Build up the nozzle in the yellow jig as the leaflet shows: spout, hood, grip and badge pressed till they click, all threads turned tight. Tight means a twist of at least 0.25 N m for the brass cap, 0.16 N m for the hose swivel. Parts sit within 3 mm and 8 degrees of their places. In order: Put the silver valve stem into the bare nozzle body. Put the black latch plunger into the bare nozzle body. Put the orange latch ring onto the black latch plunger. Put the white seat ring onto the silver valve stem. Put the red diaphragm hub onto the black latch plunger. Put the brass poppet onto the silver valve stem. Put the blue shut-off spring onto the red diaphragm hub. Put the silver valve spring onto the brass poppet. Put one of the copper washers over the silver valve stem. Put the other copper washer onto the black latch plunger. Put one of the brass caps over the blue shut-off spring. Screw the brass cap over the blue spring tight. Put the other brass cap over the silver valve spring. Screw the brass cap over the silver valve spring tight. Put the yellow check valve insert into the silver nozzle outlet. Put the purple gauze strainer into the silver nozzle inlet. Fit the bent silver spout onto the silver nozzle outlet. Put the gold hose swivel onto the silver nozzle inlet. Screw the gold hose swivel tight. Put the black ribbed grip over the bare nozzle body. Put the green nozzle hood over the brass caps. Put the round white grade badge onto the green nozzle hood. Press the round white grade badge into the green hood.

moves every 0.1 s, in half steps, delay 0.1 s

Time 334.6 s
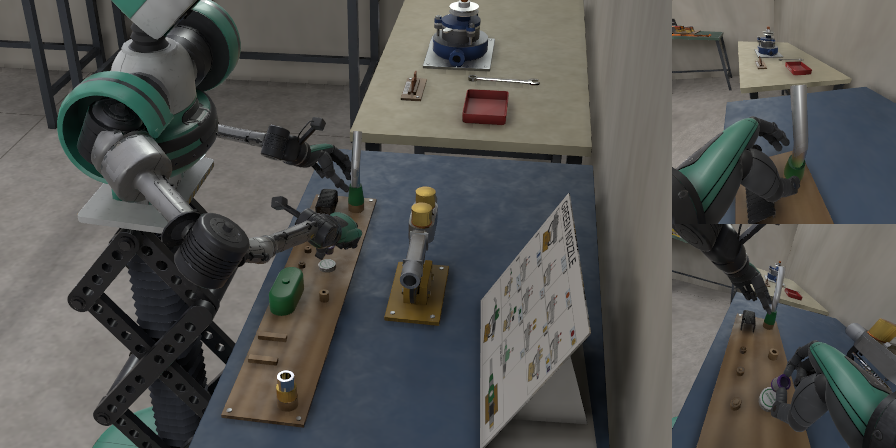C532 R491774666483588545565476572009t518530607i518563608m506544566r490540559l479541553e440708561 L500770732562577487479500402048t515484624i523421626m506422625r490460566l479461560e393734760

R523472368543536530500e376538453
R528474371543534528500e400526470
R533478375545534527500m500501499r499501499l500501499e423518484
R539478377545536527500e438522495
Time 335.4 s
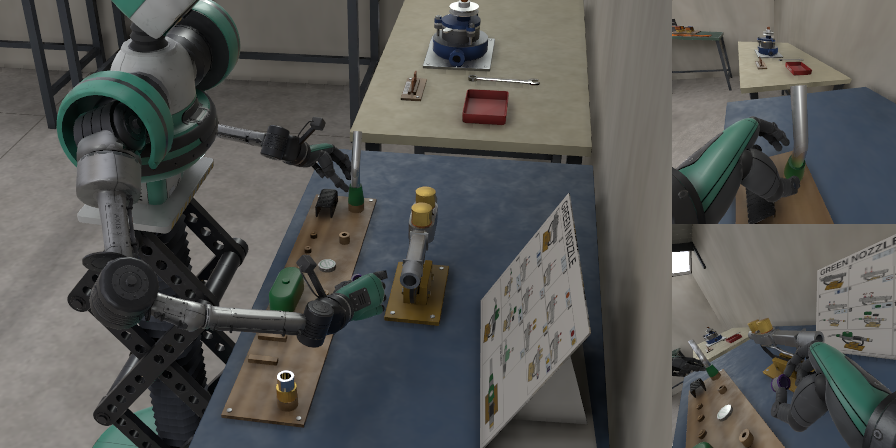C532 R506763620492542590597481518009t518530607i518563608m506545563r490542556l478542551e411719555 L500769732562577487479500402048t515484624i523421626m506422625r490460566l479461560e393734760

R557490439538532525500e501544535
R558492455536530523500e508540537
R555496472531526522500e512540538
R550496487529524520500e510536539
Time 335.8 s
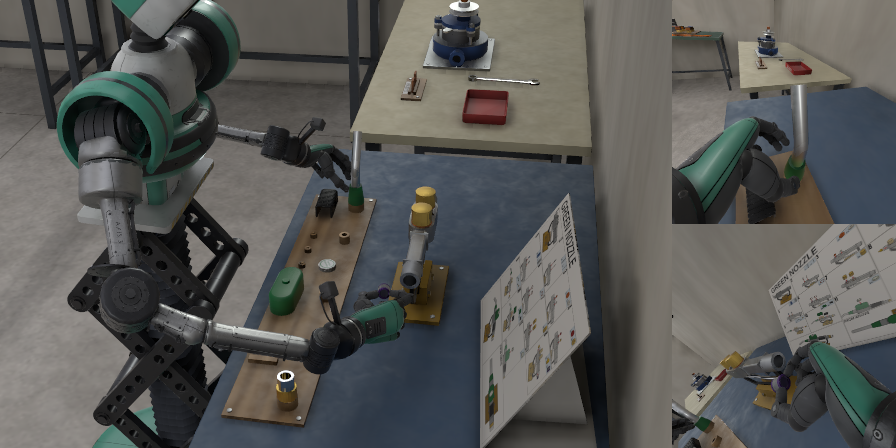C532 R518761608508517598600497493009t518530607i518563608m506545562r490543556l478542551e411727562 L500770732562577487479500402048t515484624i523421626m506422625r490460566l479461560e393734760

R543498501526522517500e509530533
R533498509521518514500e505520525
R519498514514514509500e500514518
R509498514508508507500e497510513
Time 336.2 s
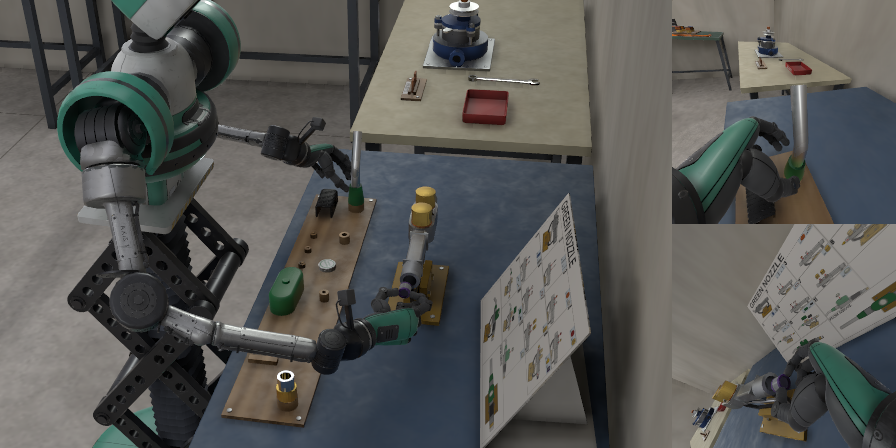C532 R527760609521501598597512479009t518530607i518563608m506545562r490543556l478542551e413734570 L500769732562577487479500402048t515484624i523421626m506422625r490460566l479461560e393734760

R504500509
hold
hold
hold
hold
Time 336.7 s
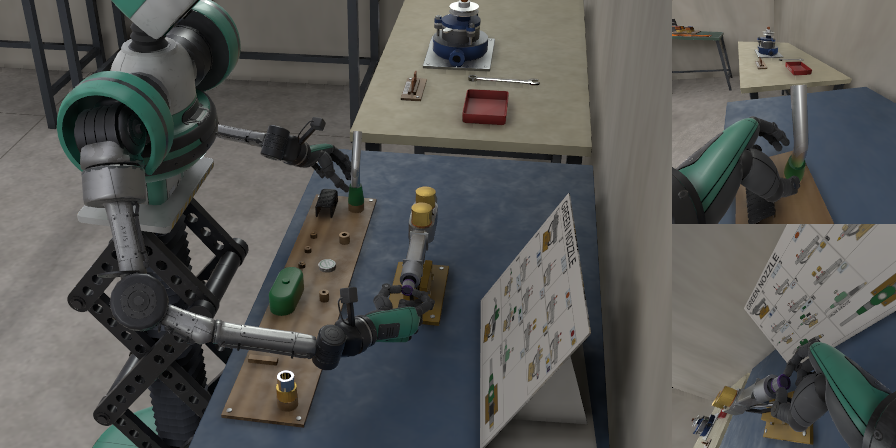C532 R528760610523500597597513478009t518530607i518563608m506545562r490543556l478542551e413735571 L500770732562577487479500402048t515484624i523421626m506422625r490460566l479461560e393734760

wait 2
L500502500
R500498502 L504504499
R501498504 L506508499
R501498506 L508510498
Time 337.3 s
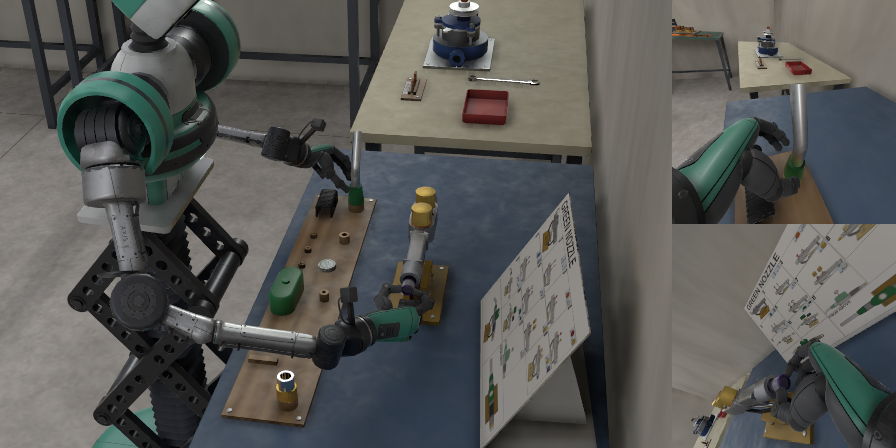C532 R528759610523500597597513478009t518530607i518563608m506545562r490543556l478542551e413735571 L501770732562577487479500402048t515484624i523421626m506422625r490460566l479461560e394734759

R501500506502498500500 L508510498
R501500506 L508508498
R501500504 L506508499
R501498506 L506508499
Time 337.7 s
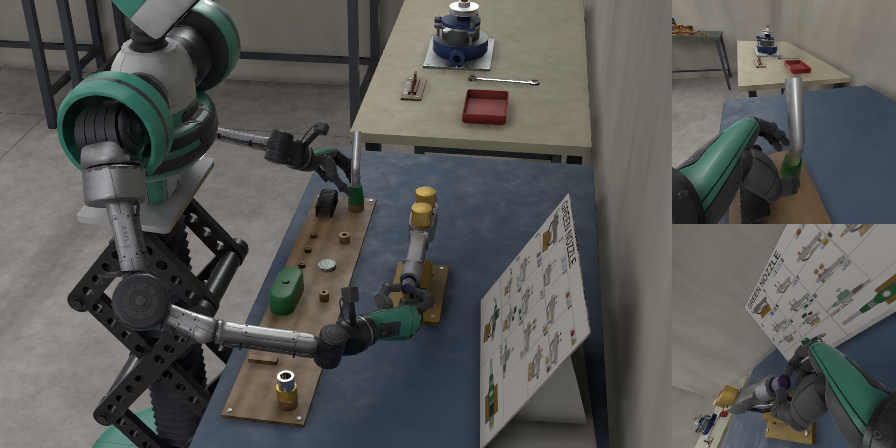C532 R528759611522500598597513478009t518530607i518563608m506545562r490543556l478542551e413735571 L502772732562577487479500402048t515484624i523421626m506422625r490460566l479461560e395735759

R501498506 L508508498
R502498508 L508510498
R502500510 L506510499e510504498
R502500512 L504506499e509502502
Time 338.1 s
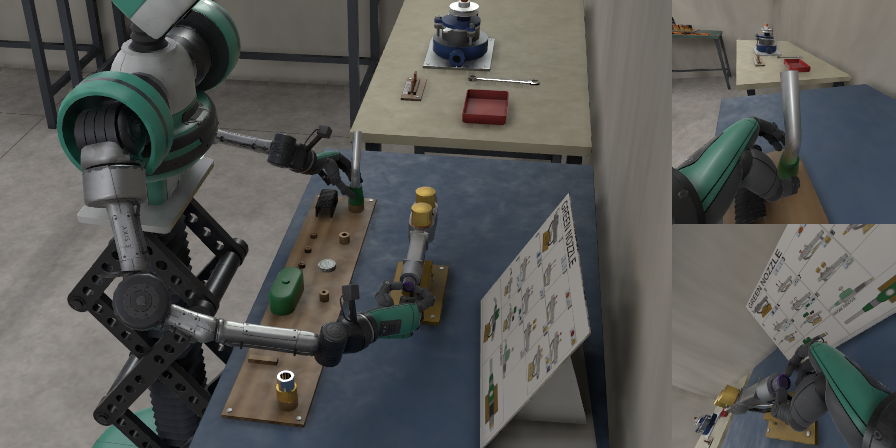C532 R528759613522500598597513478009t518530607i518563608m506545562r490543556l478542551e413735572 L504774731562577487479500402048t515484624i523421626m506422625r490460566l479461560e396737758

R502500512
R502500512 L500500500498498500500
R500500510
R500500508 L500498500500500500500
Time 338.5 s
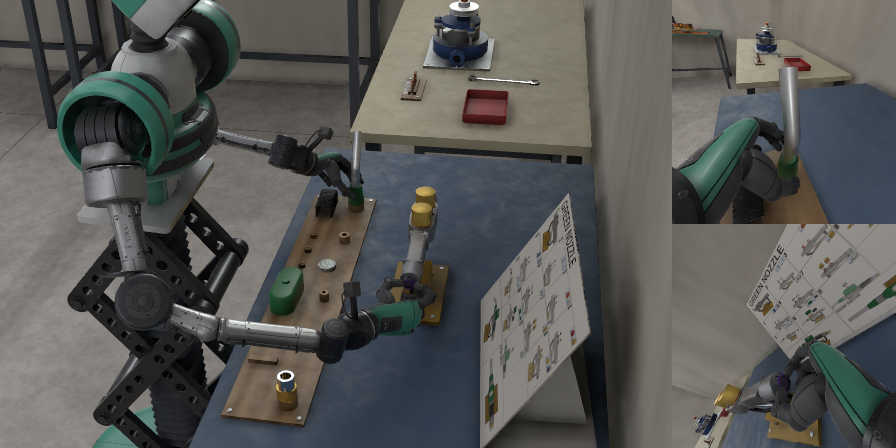C532 R529759615522500598597513478009t518530607i518563608m506545562r490543556l478542551e414736572 L504775731562577487480499402048t515484624i523421626m506422625r490460566l479461560e397737758

R502500508
hold
R500500500
hold
hold
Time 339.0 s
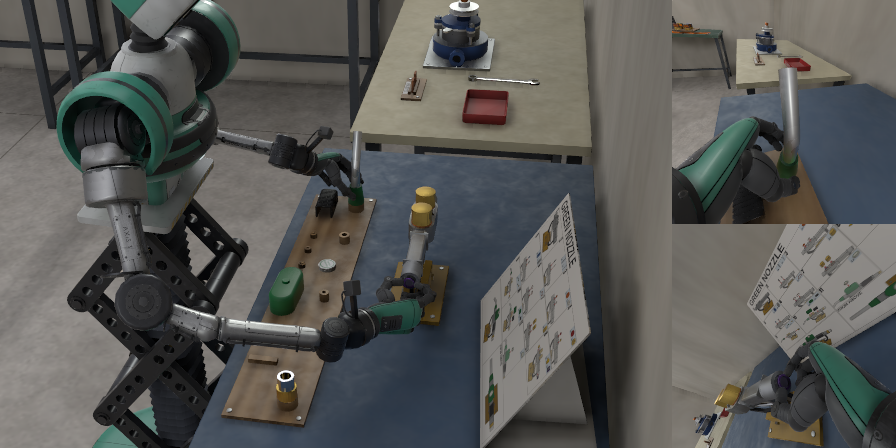C532 R529759616522499598597513478009t518530607i518563608m506545562r490543556l478542551e414736573 L504775731562577487480500402048t515484624i523421626m506422625r490460566l479461560e397737758

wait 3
R500498500t500502499i501496498
Rt500501499i500498499
Rt500499500i500501500
Rt500498500i500501500
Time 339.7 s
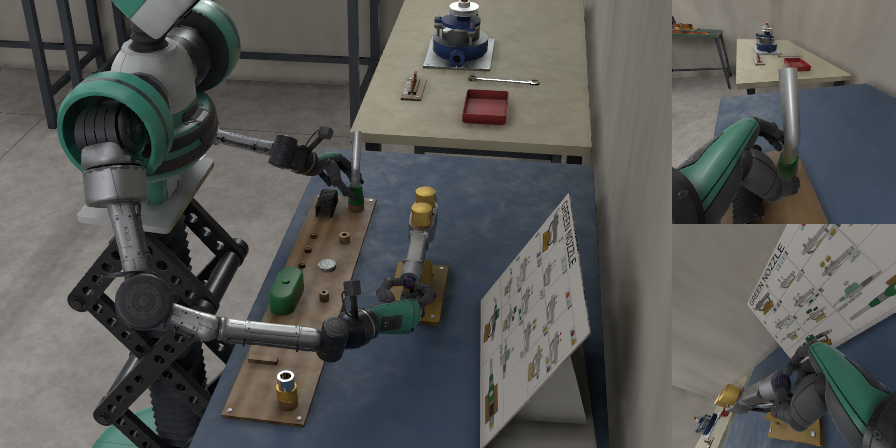C532 R529759616522500598597513478010t518529607i518563608m506545562r490543556l478542551e414736573 L504775731562577487480500402048t515484624i523421626m506422625r490460566l479461560e397737758

Rt500497500i500502500
Rt500497500i500502500
Rt499494501i499507500m500499502r500499501l500499501
Rt499496500m500499505r500499502l500500503
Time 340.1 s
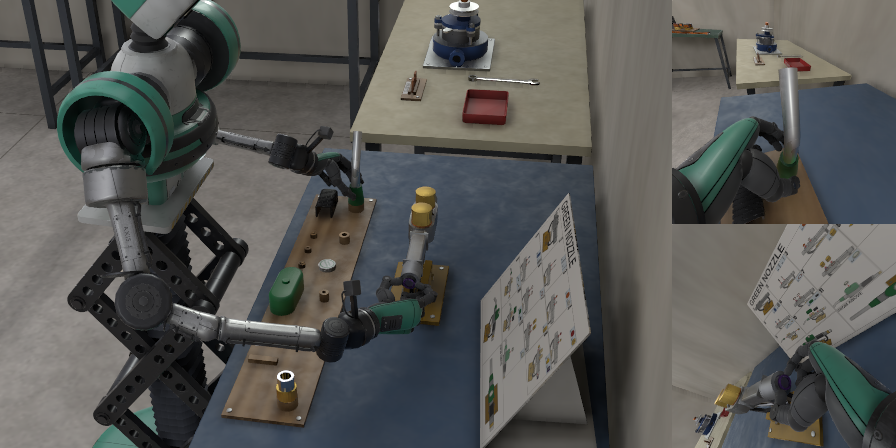C532 R529759616522500598597513478015t518525607i517566608m506545563r490543556l478542551e414736573 L504775731562577487480500402048t515484624i523421626m506422625r490460566l479461560e397737758

Rm500499506r500498506l500499504
Rm500500506r500499504l501498506
Ri500500499m500500506r500499507
R499500494m500500505r500499505l500499502
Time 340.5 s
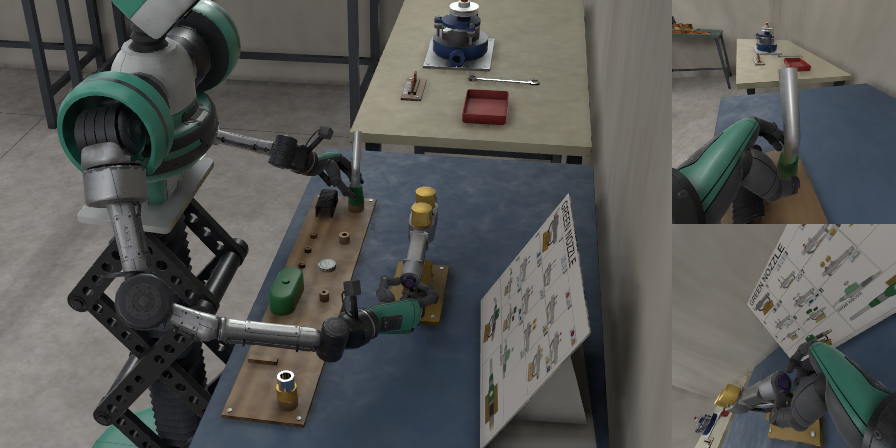C532 R529759616522500598597513478020t517523607i517571608m506544569r490541561l478540556e414736573 L504775731562577487480500402048t515484624i523421626m506422625r490460566l479461560e397737758

R497500484m500499504r500499504l500500502
R495500475
R493498469r500500501
R493498469l501499501
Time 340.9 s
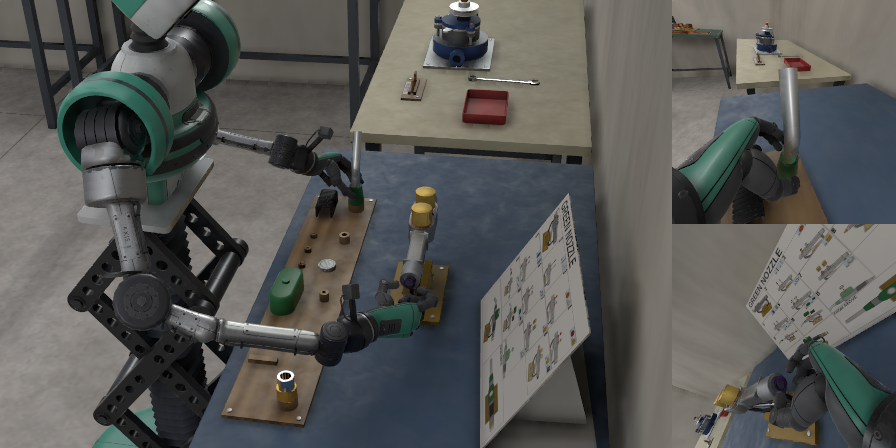C532 R528759611522500598597513478019t517523607i517571607m506543574r490540566l478540559e413735571 L504775731562577487480500402048t515484624i523421626m506422625r490460566l479461560e397737758

R495498475
R497500484
hold
hold
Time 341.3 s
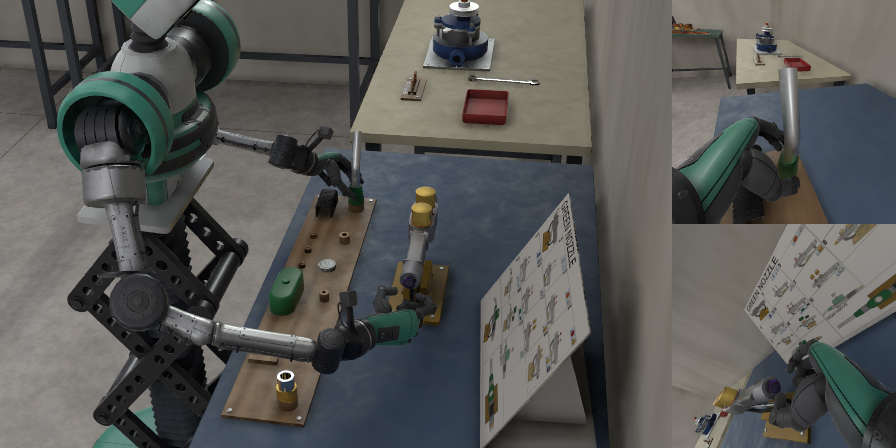C532 R527759608522500598597513478019t517523607i517571607m506543574r490540566l479539560e413735571 L504775731562577487480500402048t515484624i523421626m506422625r490460566l479461560e397737758

hold
Rt500499501i500501503m500500501
Rt501495508i500508511m499501512
Rt502482516i501521517m499515535
Rt499472516i504529514m499537547
Rt500472509i506525506m501558538
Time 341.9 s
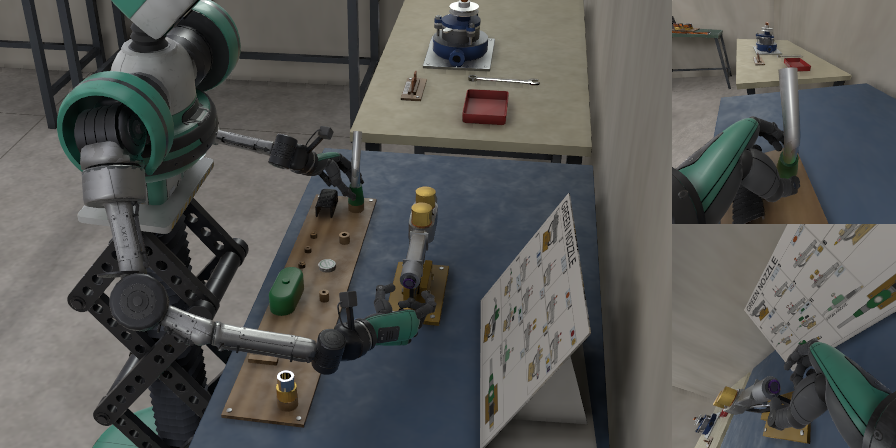C532 R527759608522500598597513478040t518512619i517586622m505548598r490540566l479539560e413735571 L504775731562577487480500402048t515484624i523421626m506422625r490460566l479461560e397737758

Rt498481501i503511501m501544518
Rt498491498i504504499m501528502
Rm501512499
hold
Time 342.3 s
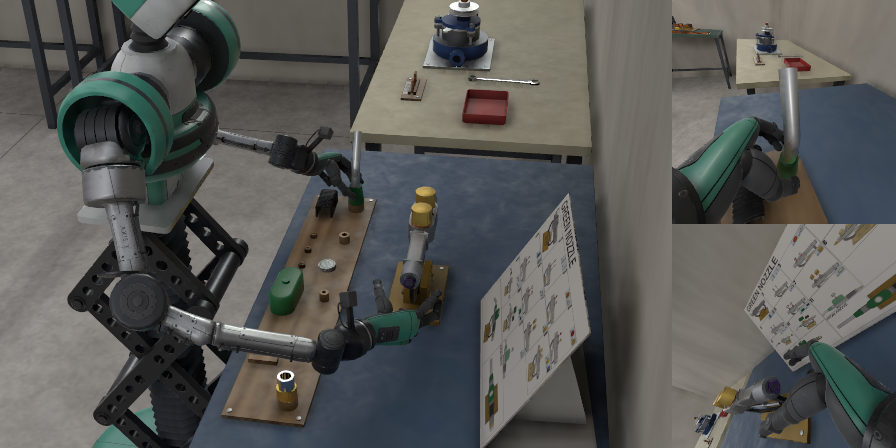C532 R527759608522500598597513478096t516488623i523605625m506602625r490540566l479539560e413735571 L504775731562577487480500402048t515484624i523421626m506422625r490460566l479461560e397737758

R504500501500498500500t499505501i501492501m500492500
R508500500500496500500t500511502i500488501m500488500
R514500499500494500500t500516501i500488500m500488500
R516502501500492500500t500513500i500489499m500489500
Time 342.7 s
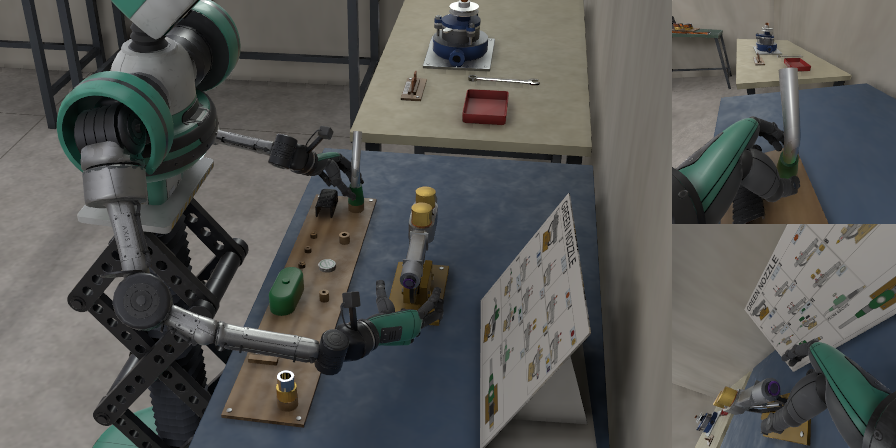C532 R528759608520500598597513480085t515495624i524595626m506595625r490540566l479539560e414735571 L504775731562577487480500402048t515484624i523421626m506422625r490460566l479461560e397737758

R520502500502492500500t500510500i500496500m500495500
R518502500502492500500t500504500i500495500m500495500
R518500500500492500500t500505500i500497500
R518502500500492500500t500508500i500494500m500496500r500500497l500500498
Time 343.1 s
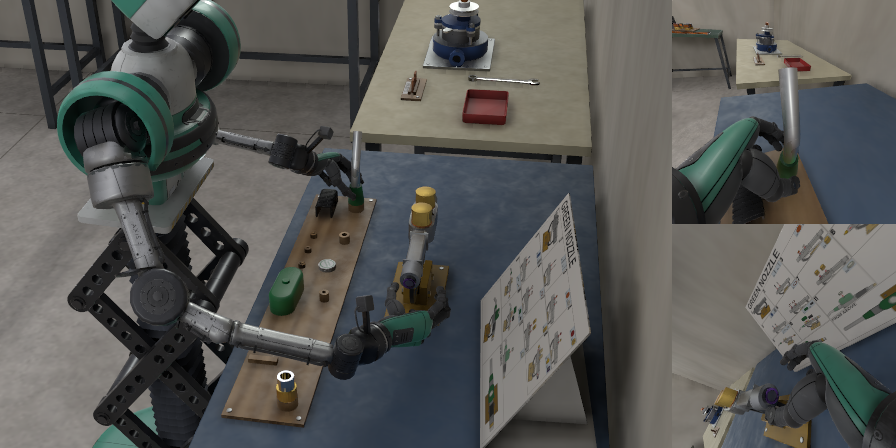C532 R532760608513499599598513487065t515507624i524587625m506587625r490540566l479539560e423734573 L504775731562577487480500402048t515484624i523421626m506422625r490460566l479461560e397737758

R518502500500492500500t500502500i500499500m500499500r499500500l500501500
R518502500500490500500t500498500i500501500r500500501l500500501
R518500500500492500500l500500501
R516500501502492500500
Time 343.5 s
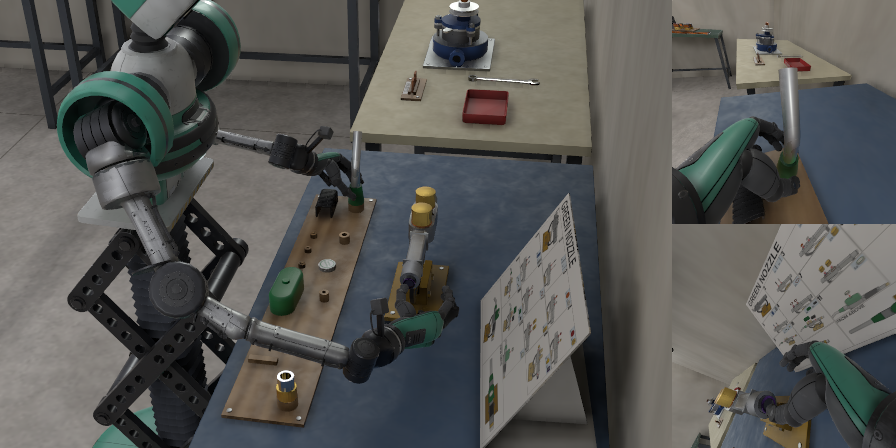C532 R536760607508498600599513493062t515509624i524586625m506586625r490540566l479539560e429732575 L504775731562577487480500402048t515484624i523421626m506422625r490460566l479461560e397737758

R511500502
R506498501
hold
hold
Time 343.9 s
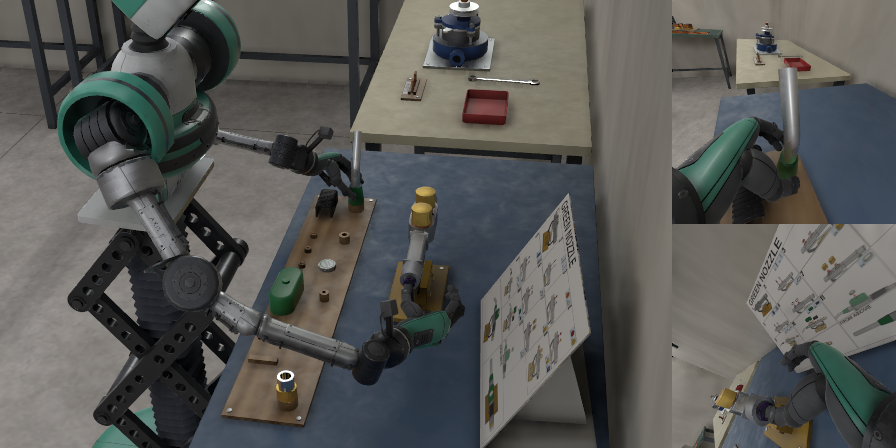C532 R538760608505497600599513495063t515508624i524586625m506586625r490540566l479539560e434731577 L504775731562577487480500402048t515484624i523421626m506422625r490460566l479461560e397737758

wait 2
R500500502
R501500506
R502500510
R502500510
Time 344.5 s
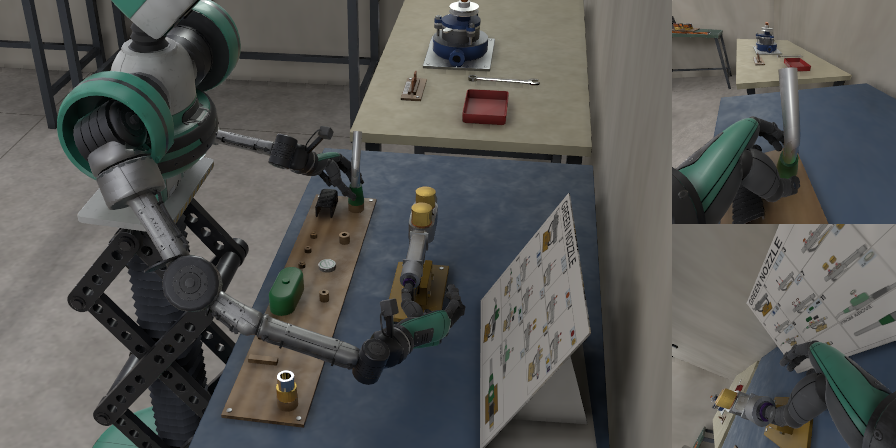C532 R538760608505497600599513495064t515508624i524586625m506586625r490540566l479539560e435731578 L504775731562577487480500402048t515484624i523421626m506422625r490460566l479461560e397737758

R502500510
R502498510
R501498512
R501500512
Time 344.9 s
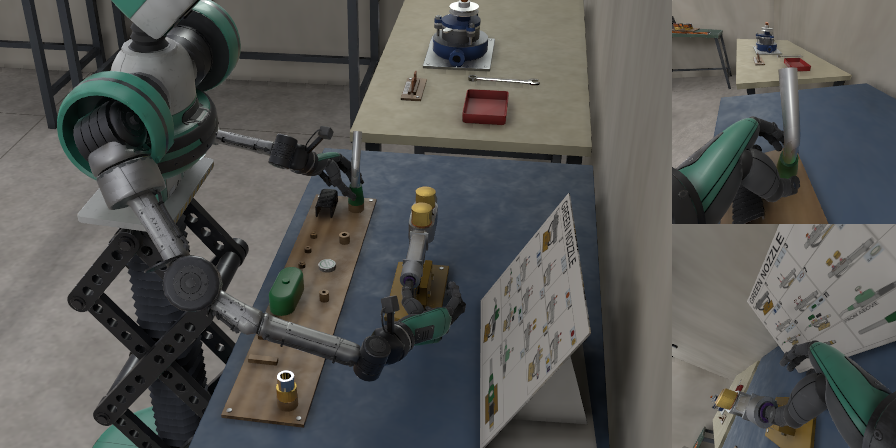C532 R538760610505497600599513495064t515508624i524586625m506586625r490540566l479539560e434731578 L504775731562577487480500402048t515484624i523421626m506422625r490460566l479461560e397737758

R502500510
R502500510
R502500510
R502500510
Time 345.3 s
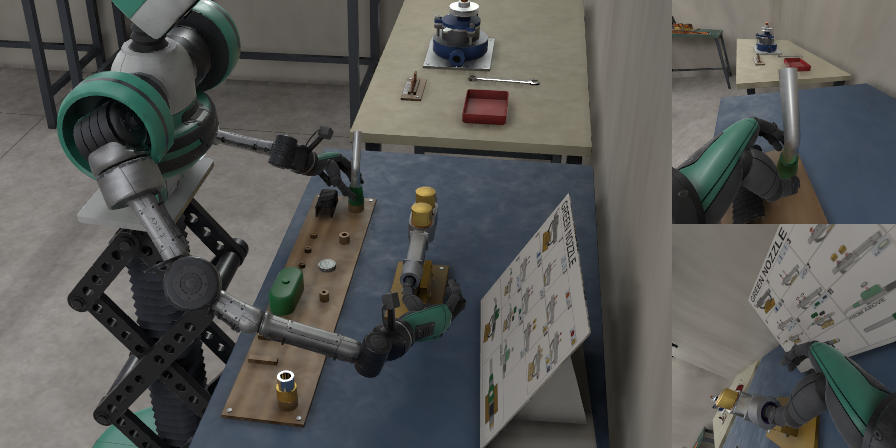C532 R538760613505498600599513495064t515508624i524586625m506586625r490540566l479539560e434732579 L504775731562577487480500402048t515484624i523421626m506422625r490460566l479461560e397737758

R502498510
R502498510
R502500508
hold
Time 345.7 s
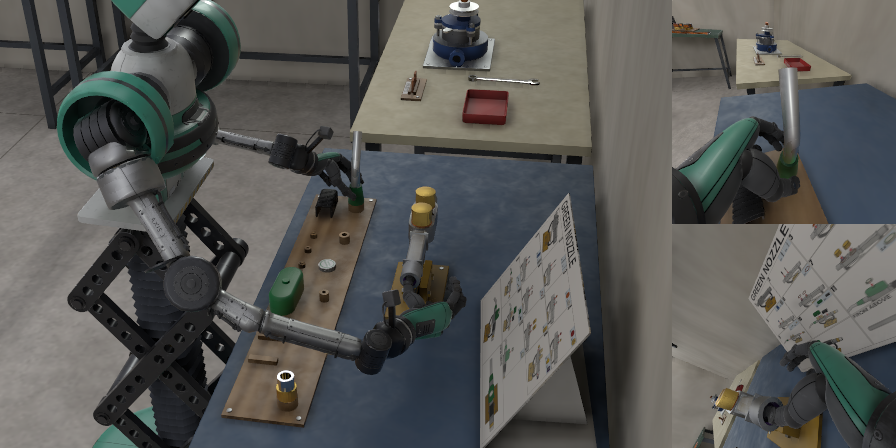C532 R539760614505497600599513495064t515507624i524586625m506586625r490540566l479539560e434732579 L504775731562577487480500402048t515484624i523421626m506422625r490460566l479461560e397737758

hold
hold
R495498487t500506500i500494500m500495500 Lt500495500i500505500m500505500
R491498469498498498500
R480496455483488487500i500494500m500495500 Li500505500m500505500
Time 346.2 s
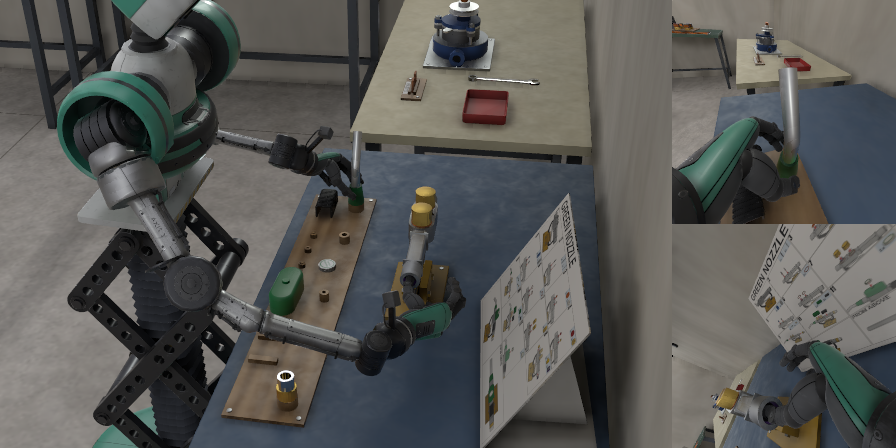C532 R538760613505498600599513496059t515509624i524584625m506584625r490540566l479539560e434732579 L504775731562577487480500402044t515482624i523424626m506424625r490460566l479461560e397737758

R467492450466478476500t500504500i500496500m500496500e507468464 Lt500496500i500505500m500505500
R445488442457470470500t500509499i500495500m500495499r500500499l500500499e489464447 Lt500497500i500506500m500505500
R425488434452466467500t500501500i500499500m500498500l501500500 Lt500496500i500506500m500505500
R408490434450466466500t500506500i500496500m500496500 Lt500496500i500506500m500505500
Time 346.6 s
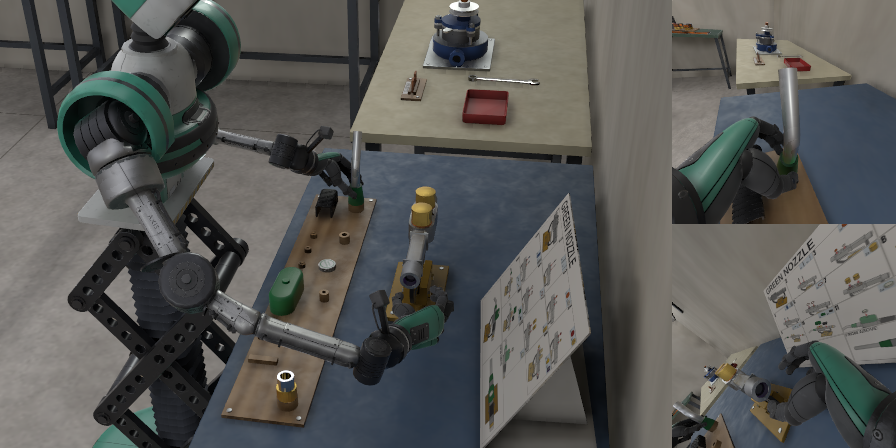C532 R527760600488526596599495514045t516518624i524577625m506578625r490540566l479539559e432725569 L504775731562577487480500402031t515478624i523431626m506431625r490460566l479461560e397737758

R402490433452466465500t499498500i500501500m500501500 Lt500496500i500506500m500505500
R398494436452466467500m500501500 Lt500501500i500506500m501500500
R399494438452466467500 Lt501491498i500504498m500504498l500500499
R400498441454466467500 Lt502475492i499510496m500510495r500500497l500500498
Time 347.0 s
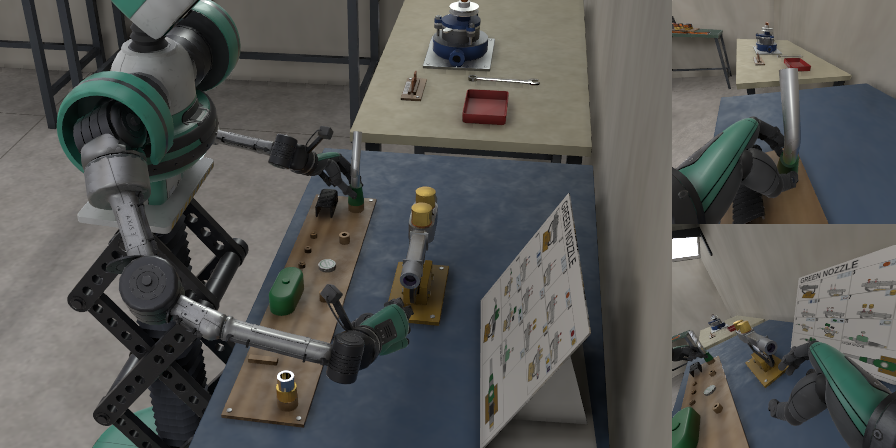C532 R509760588479557579591482537047t515516624i524578625m506578625r490540566l479539559e422721560 L504775731562577487480500402029t515478625i524435626m507433626r490460566l479461560e397737758

R404500445455466469500e427448452 L500498500t504461484i497517493m499517492l500500497
R410502452457468470500 L500490500t505459483i497519493m499519492r500500497
R417504456457470472500 L500480500i497520493r500500497l501500497
R424508461459472472500 L500468500498500500500r500500497
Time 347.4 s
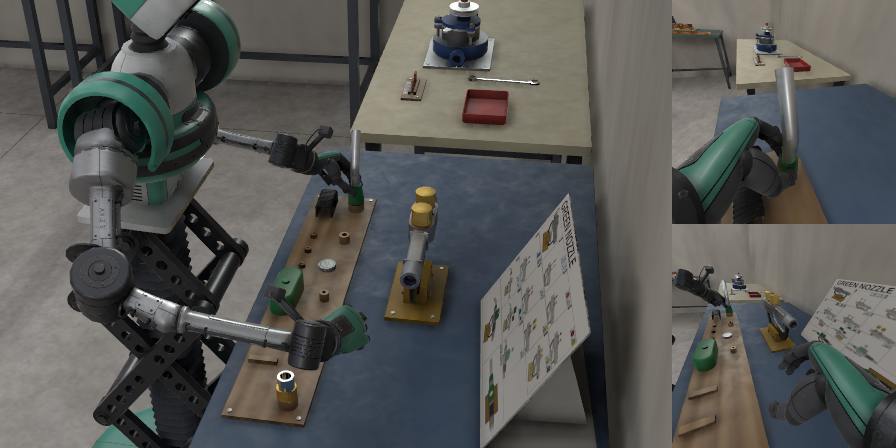C532 R489761576480583551575480563048t515516624i524578625m506578625r490540566l479539559e406711550 L504774731562577487480500402025t515474624i524435625m507434625r490460563l479461557e397737758

R434510467462472473500 L504464499492500502500i497521492m499520491r500500497l501499498
R441512474464472475500 L522464495475500505500r500500497l500500498
R451516480464474477500 L541470491457498509500e533518491
R462518486466476476500 L560474483445498510500t505461482r500499497l500500498e554528485
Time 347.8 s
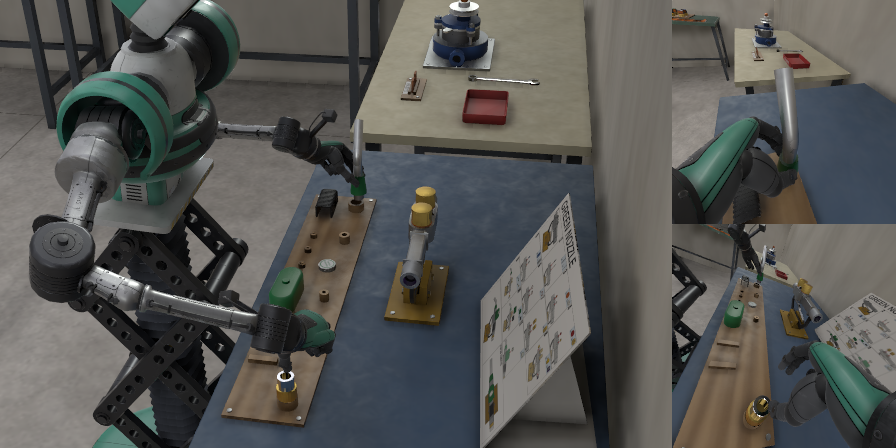C532 R476764568490597523557487581048t515516624i524578625m506578625r490540566l479539559e393696544 L507767730560577478480487403024t515474624i524435625m507434625r490460559l479461554e398738757

R472520492469478480500 L571476477441500510500
R483520495479484486500 L578480473437500513500
R493518497490492492500 L581484469433500514500r500499499l500499499
R498512498497498496500 L578488463431500513500e586524461
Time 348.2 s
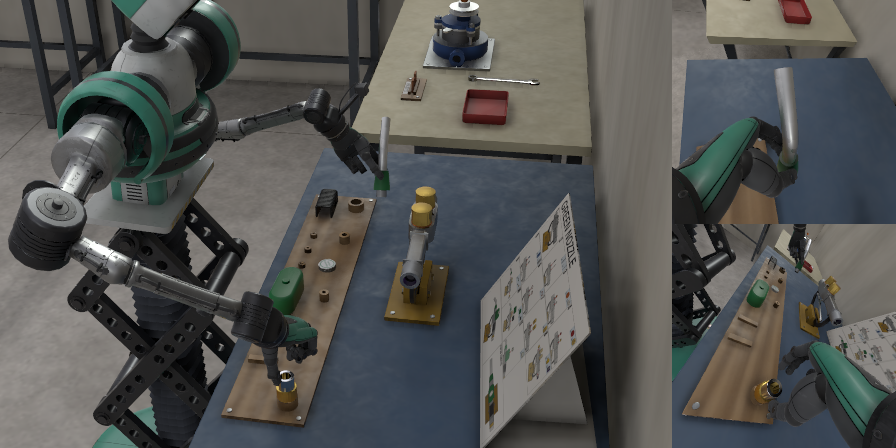C532 R472768566501600503545497589048t515516624i524578625m506578625r490540566l479539559e391680542 L524762723553563443485441421024t515474624i524435625m507434625r490459557l479460552e416746750

L573490460431500513500e580516463
L567494461433500512500r499499499l500499499
L560498463437500511500
L550502465441500512500e553500472
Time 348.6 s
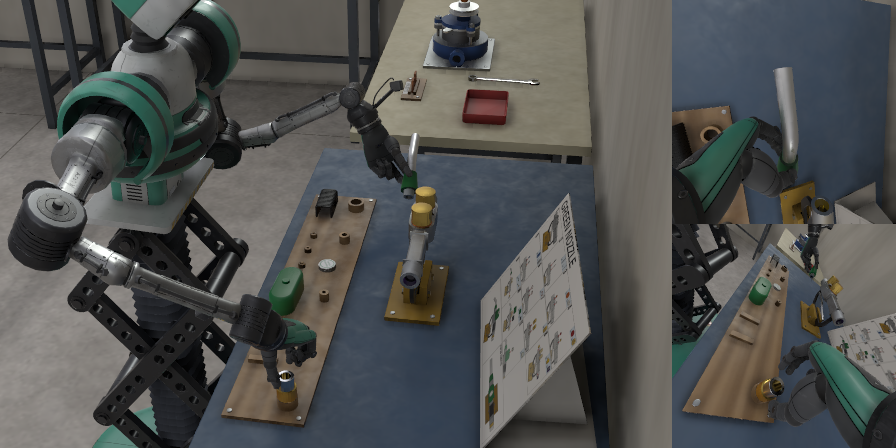C532 R471769566501600503545497589048t515516624i524578625m506578625r490540566l479539559e391680542 L538759714549534420491410457024t516474624i524435625m507434625r490458556l478459551e431749741

L542502465447500511500e542496493
L532504467453498510500e529496494
L520506471459498509500
R500498500 L512504477469500507500
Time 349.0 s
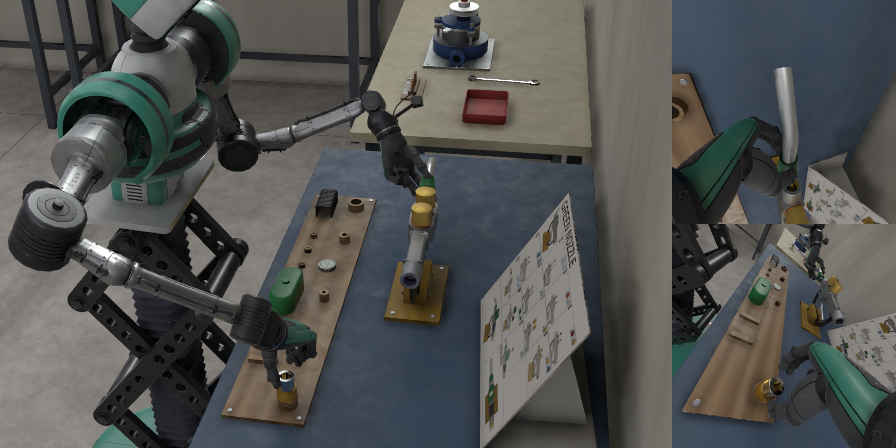C532 R471769566501600503545497589048t515516624i524578625m506578625r490540566l479539559e391680542 L545759708548510413498401487024t516474624i524435625m507434625r490458556l478459551e438748740

L503502483480500504500e504500497
L500500490490500502500e497500507
L497502496498500500500
hold
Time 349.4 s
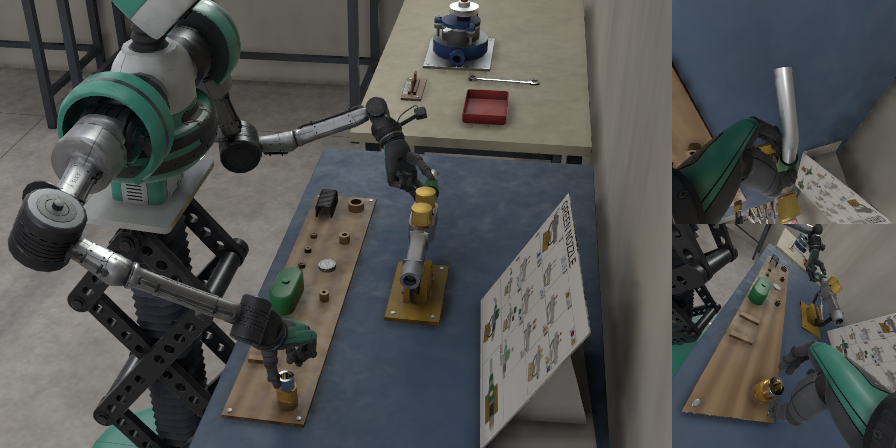C532 R472769565501600503545497589048t515516624i524578625m506578625r490540566l479539559e391680542 L546759704547500412501400500024t516474624i524435625m507434625r490458556l478459551e439748738

hold
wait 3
R500502500
R498506502 L500498500499500496500
R498510502 L502498498499502494500
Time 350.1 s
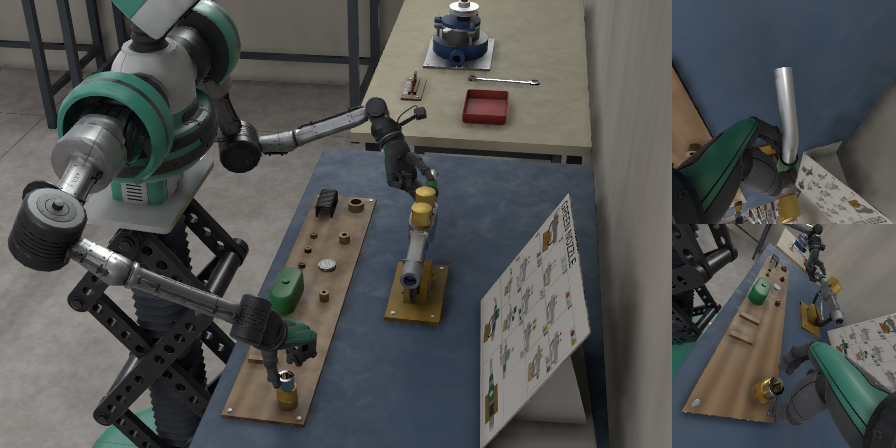C532 R472769566501600503545497589048t515516624i524578625m506578625r490540566l479539559e391681542 L545759705547501412501400500024t516474624i524435625m507434625r490458556l478459551e439748738

R498512500 L502500498501502494500
R498512500
R498512500 L500500500501500496500
R498512500 L500498498499502494500
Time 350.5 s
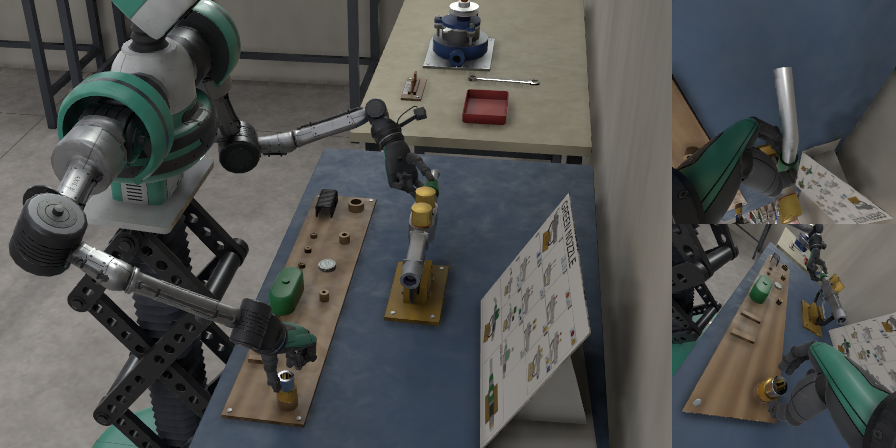C532 R471772566501600503545497589048t515516624i524578625m506578625r490540566l479539559e391683543 L546759704546499411497400500024t516474624i524435625m507434625r490458556l478459551e438748738

R500512500 L500498498499502494500e495498507
R500510500 L500500498501502496500e496498509
R500510500 L500500500501500496500e496498509
R498512500 L500500498499500496500e497500505
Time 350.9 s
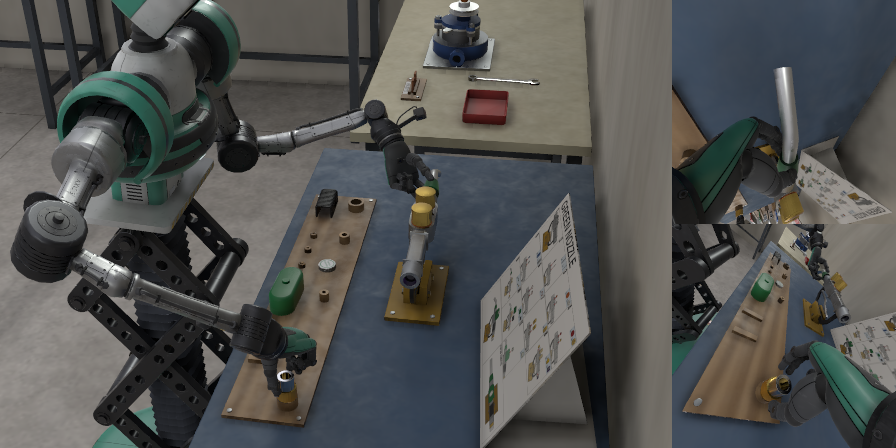C532 R471774566501600503545497589048t515516624i524578625m506578625r490540566l479539559e391686543 L546759704545497411493400500024t516474624i524435625m507434625r490458556l478459551e437748739

R500512500 L499498496499502496500e497500507
R500512500 L499498496e498500509
R500512500 L499498496502500498500e498498509
R500512500 L499498494502500498500
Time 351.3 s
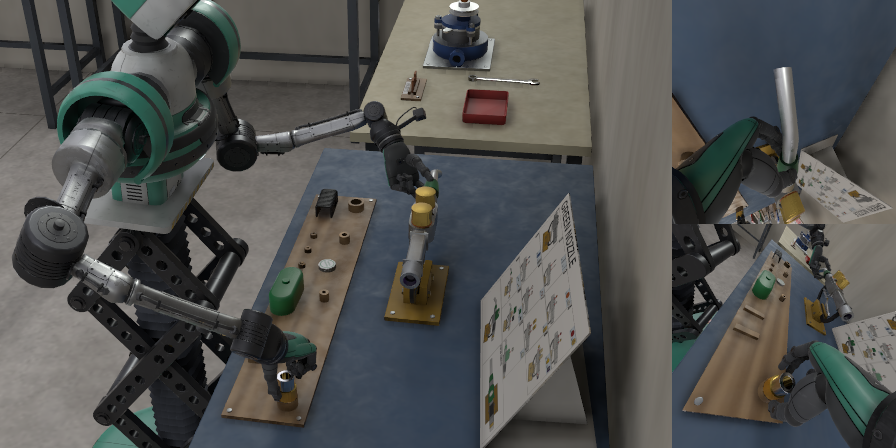C532 R471777566501600503545497589048t515516624i524578625m506578625r490540566l479539559e391688543 L546759703545496411491400500024t516474624i524435625m507434625r490458556l478459551e437748740

R500510500 L498498492
R500508500 L498500488
L498498488
L498498488
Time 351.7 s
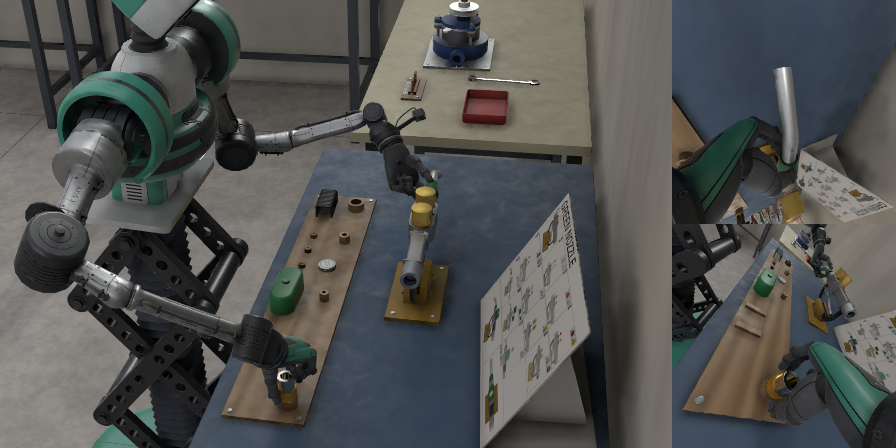C532 R471779566501600503545497589048t515516624i524578625m506578625r490540566l479539559e390691544 L545758702545496411490400500024t516474624i524435625m507434625r490458556l478459551e436748740

L498500488t503462483r500499500
L498500490
L498500492
hold
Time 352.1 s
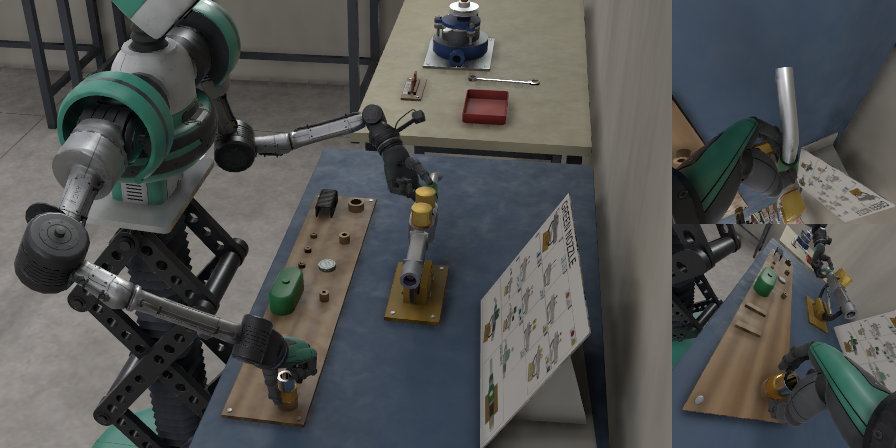C532 R471779566501600503545497589048t515516624i524578625m506578625r490540566l479539559e390691544 L545758699545496411490400500024t516474624i524435625m507434625r490457556l478459551e436748739

hold
hold
L500500498
L498500492
L498498488
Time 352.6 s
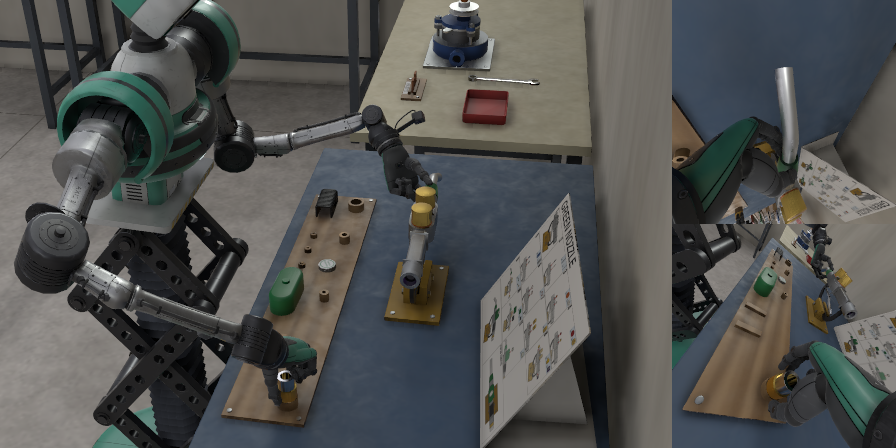C532 R471779566501600503545497589048t515516624i524578625m506578625r490540566l479539559e390691544 L545758699545496411490400500024t515474624i524435625m507434625r490457556l478459551e436748739

L497500486500500500500
L496500482
L495500477
L494498473
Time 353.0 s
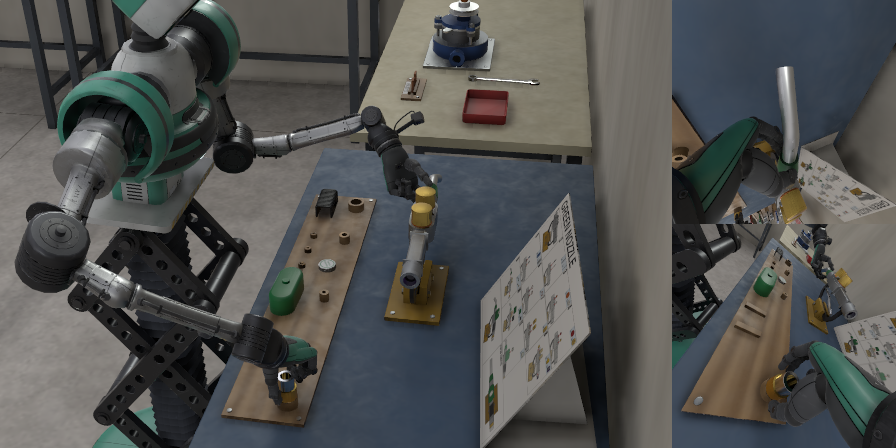C532 R471779566501600503545497589048t515516624i524578625m506578625r490540566l479539559e391691544 L544758698545495411490401500024t516474624i524435625m507434625r490457556l478459551e435749738

R499500496500498500500 L493498469
L495498464t503461482
L495498464
L494498462
